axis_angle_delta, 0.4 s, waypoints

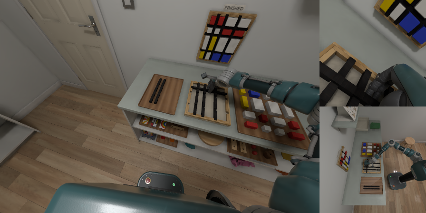R 672 -265 32, 2 0 -100, 99 -16 2, 11, tips 14 34 124, 23 61 125, 6 60 125, -10 42 56, -22 42 51. Base. Camera 126 5 556, 58 7 -81, 12 -99 0

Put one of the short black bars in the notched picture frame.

position: 0.0 0.0 -0.2; gripper: 1.0; thumb: 0.0 0.0 0.0; index: 0.0 0.0 0.0; middle: 0.0 0.0 0.0; ring: 0.0 0.0 0.1; little: 0.1 0.0 0.1
base: 0.0 0.0 0.0
